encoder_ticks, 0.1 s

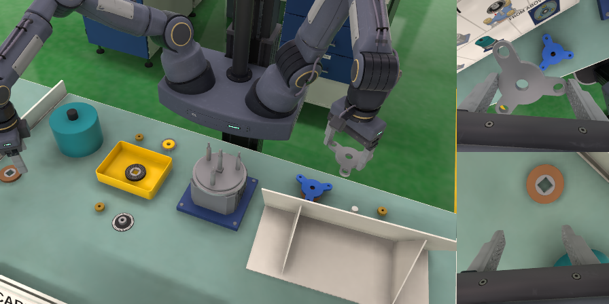R joints 29 47 27 62 -40 75 50, 579 -386 80, 0 1 -100, -76 -65 0, 72. L joints -46 5 -67 96 -14 75 -48, 372 386 228, 0 0 -100, -50 -86 0, 86. Torso joints 478. Base. Camera 1066 334 916, -64 -21 -74, -36 93 4
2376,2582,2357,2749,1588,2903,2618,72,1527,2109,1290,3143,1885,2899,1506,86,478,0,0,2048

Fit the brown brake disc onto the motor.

2375,2630,2328,2635,1598,2933,2648,72,1526,2108,1290,3142,1883,2901,1507,76,478,0,0,2048
